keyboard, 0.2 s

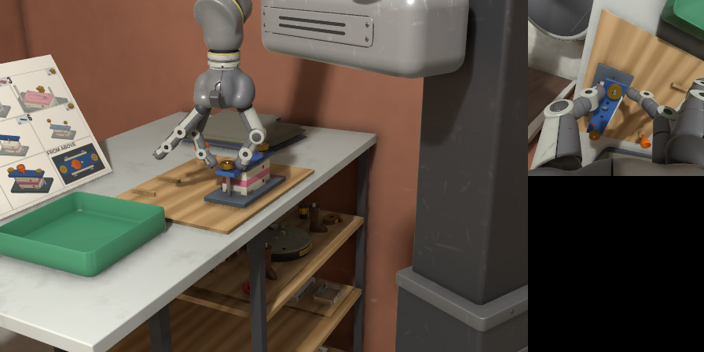R -82 368 1155, -3 100 1, -98 -3 17, 36, tips 0 -31 176, 30 123 158, 0 28 178, -30 122 159. Base. Camera 470, -1 33 94, 100 3 0

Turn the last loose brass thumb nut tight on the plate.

> d1 q25
